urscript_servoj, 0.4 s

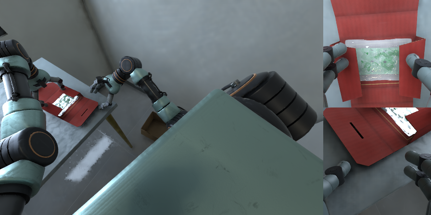R joints 17 1 97 49 -88 17, 566 -67 804, 30 75 -60, 95 -22 20, 75, tips 0 -46 146, 12 46 147, -12 46 147. L joints 62 -18 41 -14 -96 118, 693 74 834, 15 7 -99, 27 -96 -3, 82, tips 0 50 146, 12 -49 147, -12 -49 147. Torso joints 591. Base. Camera 103 -46 1336, 37 -34 -87, -68 -74 0
servoj([0.3027, 0.0099, 1.6892, 0.8509, -1.5420, 0.2997]) # right
rq_move(103) # right
set_thumb([0.000, -0.046, 0.146]) # right
set_index([0.012, 0.046, 0.147]) # right
set_middle([-0.012, 0.046, 0.147]) # right
servoj([1.0781, -0.3138, 0.7090, -0.2508, -1.6756, 2.0643]) # left
rq_move(90) # left
set_thumb([0.000, 0.050, 0.146]) # left
set_index([0.012, -0.049, 0.147]) # left
set_middle([-0.012, -0.049, 0.147]) # left
set_torso([0.591])
set_base([0.000, 0.000, 0.0000])

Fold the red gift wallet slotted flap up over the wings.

servoj([0.3208, 0.0106, 1.6640, 0.8525, -1.5447, 0.2812]) # right
rq_move(102) # right
set_thumb([0.000, -0.046, 0.145]) # right
set_index([0.012, 0.045, 0.146]) # right
servoj([1.0805, -0.3132, 0.7024, -0.2500, -1.6717, 2.0648]) # left
rq_move(91) # left
set_base([0.000, 0.000, -0.0006])
